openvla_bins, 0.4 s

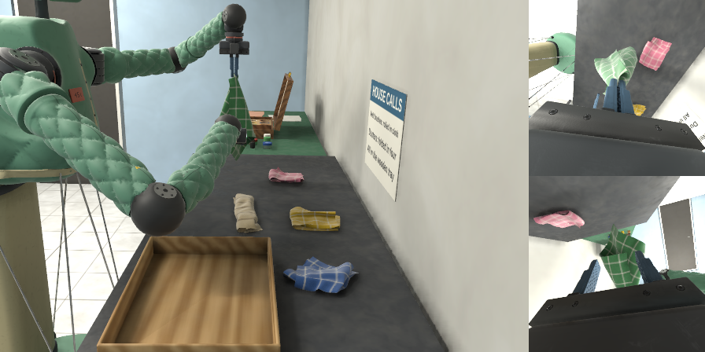R -116 -121 1672, -1 12 99, -100 -2 -1, 63. L -114 -387 1798, -2 96 29, 100 0 7, 2. Base. Camera 1431, 2 -96 -29

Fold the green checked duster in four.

133 115 142 143 128 129 131 128 128 129 129 81 114 0 128 128 128
